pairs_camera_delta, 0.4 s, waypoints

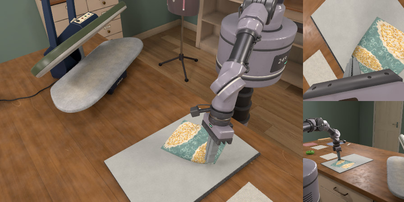R 192 188 807, -9 88 46, -25 -47 85, 2. Camera 711, -5 -77 -64

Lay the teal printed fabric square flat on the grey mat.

position x=+2 y=+12 z=-7 rotation rx=-4.2 ry=+0.8 rz=+0.1 grip=+18
